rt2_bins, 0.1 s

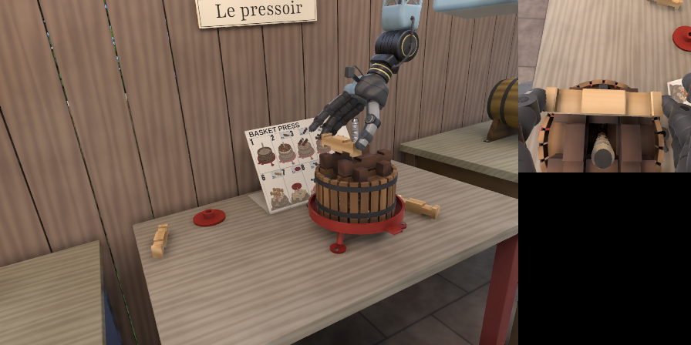R 434 -226 292, 33 56 -76, 86 -52 -1, 127, tips 0 -77 177, 30 94 177, 0 73 179, -30 94 176. Camera 120 602 525, 55 -76 -34, -83 -55 -9

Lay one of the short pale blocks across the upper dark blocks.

0 128 128 127 128 128 128 68 128 128 128 128 128 128 128 128 128 128 128 128
